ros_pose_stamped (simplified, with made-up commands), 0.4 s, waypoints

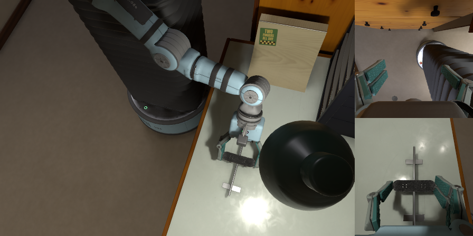R 491 -458 797, 0 -54 -84, -100 0 0, 94. L 252 289 962, 0 0 -100, 0 -100 0, 120. Camera 516 -680 1645, -26 32 -91, 93 32 -16
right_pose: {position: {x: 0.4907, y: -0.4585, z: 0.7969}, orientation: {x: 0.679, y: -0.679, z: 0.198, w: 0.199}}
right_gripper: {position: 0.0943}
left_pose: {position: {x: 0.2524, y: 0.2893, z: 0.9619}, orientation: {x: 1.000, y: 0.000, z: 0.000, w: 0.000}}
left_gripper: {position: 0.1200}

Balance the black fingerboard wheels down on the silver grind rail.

right_pose: {position: {x: 0.4908, y: -0.4585, z: 0.7967}, orientation: {x: 0.679, y: -0.679, z: 0.198, w: 0.199}}
right_gripper: {position: 0.1164}
left_pose: {position: {x: 0.2523, y: 0.2893, z: 0.9621}, orientation: {x: 1.000, y: 0.000, z: 0.000, w: 0.000}}
